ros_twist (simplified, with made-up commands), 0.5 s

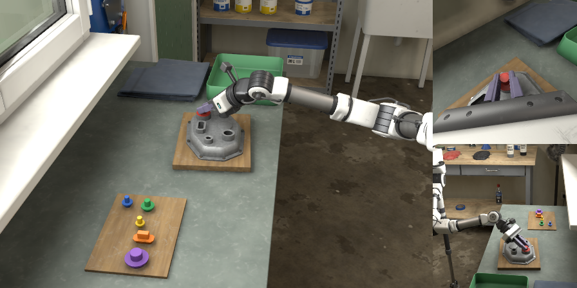R 929 -206 87, 82 -9 -57, -12 -99 0, 19. Base. Camera 327 957 821, 36 -75 -55, -90 -44 1

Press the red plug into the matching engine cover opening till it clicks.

twist: {linear: {x: 0.000, y: 0.000, z: 0.002}, angular: {x: 0.00, y: 0.00, z: 0.00}}
gripper: {position: 0.035}
cmd_vel: {linear: {x: 0.000, y: 0.000}, angular: {z: 0.000}}
